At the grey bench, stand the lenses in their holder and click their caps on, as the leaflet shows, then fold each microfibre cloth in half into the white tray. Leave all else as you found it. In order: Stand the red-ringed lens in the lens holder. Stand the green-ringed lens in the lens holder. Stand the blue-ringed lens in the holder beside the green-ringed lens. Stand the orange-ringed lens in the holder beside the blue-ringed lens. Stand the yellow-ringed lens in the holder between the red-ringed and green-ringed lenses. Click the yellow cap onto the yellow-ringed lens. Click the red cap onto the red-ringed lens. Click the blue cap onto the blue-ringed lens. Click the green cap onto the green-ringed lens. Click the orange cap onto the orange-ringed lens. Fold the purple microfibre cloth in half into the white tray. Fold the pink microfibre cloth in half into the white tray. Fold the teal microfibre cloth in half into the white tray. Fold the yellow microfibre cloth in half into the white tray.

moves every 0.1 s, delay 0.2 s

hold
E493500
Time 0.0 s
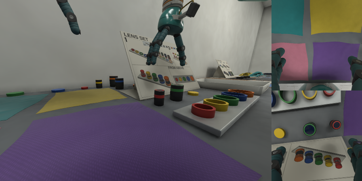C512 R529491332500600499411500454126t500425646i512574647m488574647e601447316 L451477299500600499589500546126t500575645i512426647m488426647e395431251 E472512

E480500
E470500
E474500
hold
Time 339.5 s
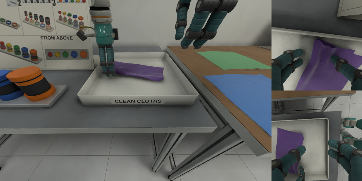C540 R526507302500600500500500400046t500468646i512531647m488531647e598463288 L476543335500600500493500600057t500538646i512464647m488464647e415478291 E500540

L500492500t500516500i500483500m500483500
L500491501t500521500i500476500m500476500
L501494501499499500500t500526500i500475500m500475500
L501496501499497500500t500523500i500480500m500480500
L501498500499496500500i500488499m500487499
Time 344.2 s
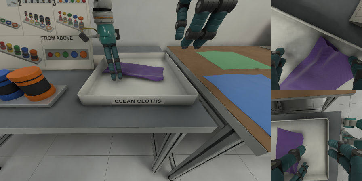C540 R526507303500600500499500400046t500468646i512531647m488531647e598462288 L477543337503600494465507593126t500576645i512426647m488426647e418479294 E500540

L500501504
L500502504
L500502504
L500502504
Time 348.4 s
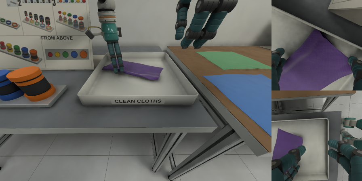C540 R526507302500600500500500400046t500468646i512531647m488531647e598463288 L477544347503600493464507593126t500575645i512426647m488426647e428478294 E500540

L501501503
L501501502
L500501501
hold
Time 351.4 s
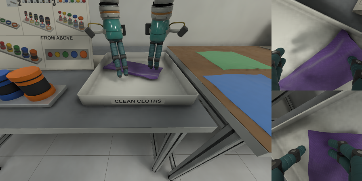C540 R522539343506599516465517408046t500468646i512531647m488531647e581478293 L483541336503600493464508593126t500575646i512426647m488426647e423478293 E500540

R500500499
hold
hold
hold
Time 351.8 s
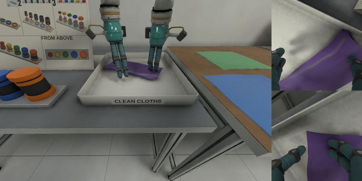C540 R522541343506598516465517408046t500468646i512531647m488531647e581478293 L483542336503600493464508593126t500575646i512426647m488426647e423479293 E500540

R500501501 L500501500
R500502501 L500502500
R500503500 L500503500
R500503500 L500503500
R500503500 L500503500
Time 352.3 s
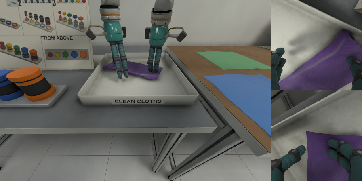C540 R522542343506598516465517408046t500468646i512531647m488531647e581478293 L483543336503600493464508593126t500575646i512426647m488426647e423479293 E500540

R500504500 L499503500
hold
hold
hold
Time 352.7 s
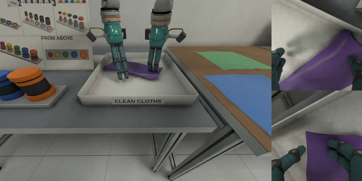C540 R522541343506599516464517408045t500468646i512530646m488530646e580478293 L483543337503600493465508593126t500575645i512426647m488426647e423479295 E500540

Ri500502501
Rm500502501 Lt500501500
R501503501501499500500 L500500500
R501503502501498500500i500503501
R501504503500498500500 L500500500t500499500
R502504503500498500500 L501501499
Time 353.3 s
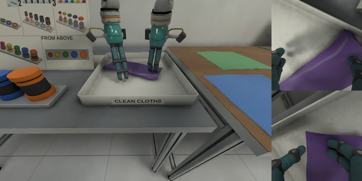C540 R522541344506599516466517408045t500468646i512530646m488530647e580478293 L483543337503600493465507593126t500576645i512426647m488426647e423479295 E500540

R502504503501498499500
R503504503501498499500i500502501m500502500 L500500499t500499501
R503504503500498500500 L500500499
R503504504500498500500
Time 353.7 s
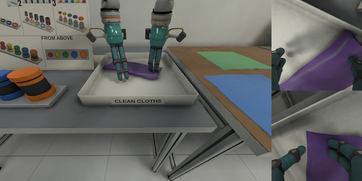C540 R522541345505599516468517407046t500468646i512531646m488531647e580478293 L483543337503600493465507593126t500576645i512426647m488426647e423479295 E500540

R502504503501498499500 L501501499
R502504503501498499500 Lt500498500
R502504503m500500501 L500501499
R502504503500498500500i500501502 L500501499
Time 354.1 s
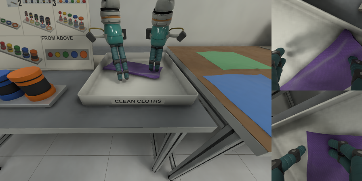C540 R522541346505599516471517406047t500468646i512531646m488532646e580477293 L483543336503600493465507593126t500576645i512426647m488426647e422479295 E500540

R502504503500497500500 L501500499
R503504503m500499500
R503505503501498499500i500501501 L501500499t500499501
R502505503501498499500
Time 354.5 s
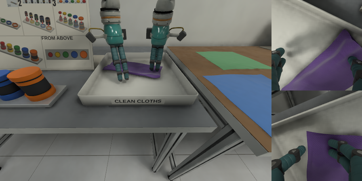C540 R523541347504599516474516405046t500468646i512531647m488532647e580477293 L483543335503600493465507593126t500575645i512426647m488426647e422479295 E500540

R502505503501498500500 L500501500
R502505503501498500500 L500501500
R502505503501498500500 L500501499
R502505503500498500500 L500501499
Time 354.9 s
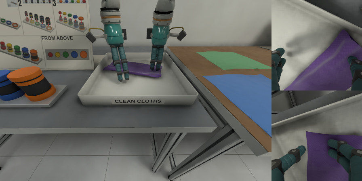C540 R523541348504599517477517404046t500468646i512531647m488531647e580477293 L483543335503600493465507593126t500575646i512426647m488426647e422479295 E500540

R502505503500498500500 L501501499
R502505503501498499500
R502505503501497499500 L501501499
R503505503i500503500
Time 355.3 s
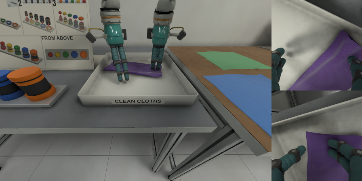C540 R523541349503599516480517403046t500468646i512531647m488531647e580477293 L484543334503600493465507593126t500575646i512426647m488426647e422479294 E500540

R503505503501498500500 L500501499
R502505503501498500500
R502504502500498500500 L501501499
R502504503500498500500
